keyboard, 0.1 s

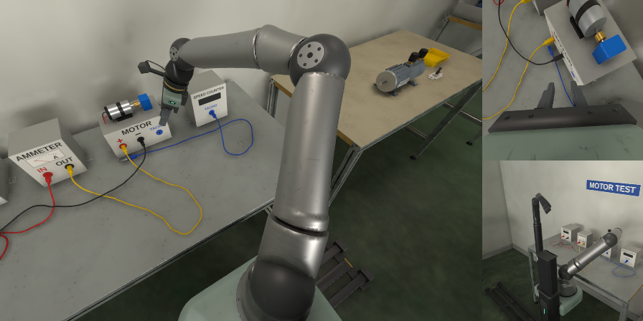R -249 488 575, -47 88 -8, -16 0 99, 32. Base. Camera 1471, 0 77 63, 100 0 0

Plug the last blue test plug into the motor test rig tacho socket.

> f11
